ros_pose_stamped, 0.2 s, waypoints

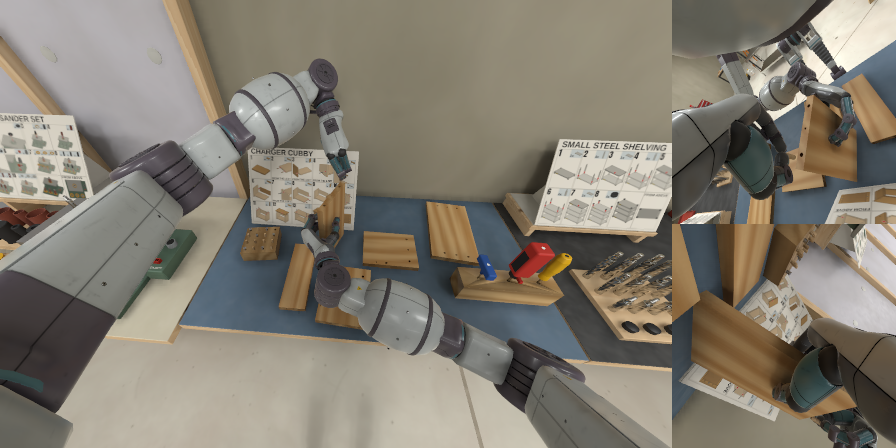R 719 67 921, 93 -36 1, 36 93 -1, 11, tips 23 40 153, 31 71 154, 8 72 154. L 782 34 1053, 6 -28 -96, 96 28 -2, 0, tips 24 -47 134, 27 -68 136, 9 -56 79. Base. Head 5 46. Camera 200 7 1436, 70 6 -72, 8 -100 0
right_pose: {position: {x: 0.7190, y: 0.0667, z: 0.9213}, orientation: {x: 0.125, y: 0.692, z: -0.134, w: 0.698}}
right_gripper: {position: 0.0113}
right_thumb: {thumb_x: 0.0234, thumb_y: 0.0398, thumb_z: 0.1531}
right_index: {index_x: 0.0310, index_y: 0.0714, index_z: 0.1539}
right_middle: {middle_x: 0.0076, middle_y: 0.0717, middle_z: 0.1538}
left_pose: {position: {x: 0.7818, y: 0.0337, z: 1.0533}, orientation: {x: 0.592, y: 0.793, z: -0.093, w: 0.111}}
left_gripper: {position: 0.0000}
left_thumb: {thumb_x: 0.0243, thumb_y: -0.0470, thumb_z: 0.1336}
left_index: {index_x: 0.0273, index_y: -0.0684, index_z: 0.1356}
left_middle: {middle_x: 0.0087, middle_y: -0.0557, middle_z: 0.0787}
base: {forward: 0.0000, left: 0.0000, turn_left: 0.000}
head: {pan: 0.081, tilt: 0.799}

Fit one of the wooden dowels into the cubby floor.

right_pose: {position: {x: 0.7189, y: 0.0663, z: 0.9194}, orientation: {x: 0.124, y: 0.693, z: -0.134, w: 0.697}}
right_gripper: {position: 0.0000}
right_thumb: {thumb_x: 0.0257, thumb_y: 0.0788, thumb_z: 0.1361}
right_index: {index_x: 0.0291, index_y: 0.0484, index_z: 0.1438}
right_middle: {middle_x: 0.0074, middle_y: 0.0570, middle_z: 0.1462}
left_pose: {position: {x: 0.7818, y: 0.0334, z: 1.0532}, orientation: {x: 0.591, y: 0.793, z: -0.093, w: 0.110}}
left_gripper: {position: 0.0001}
left_thumb: {thumb_x: 0.0253, thumb_y: -0.0509, thumb_z: 0.1316}
left_index: {index_x: 0.0283, index_y: -0.0644, index_z: 0.1335}
left_middle: {middle_x: 0.0087, middle_y: -0.0557, middle_z: 0.0790}
base: {forward: 0.0001, left: 0.0001, turn_left: 0.000}
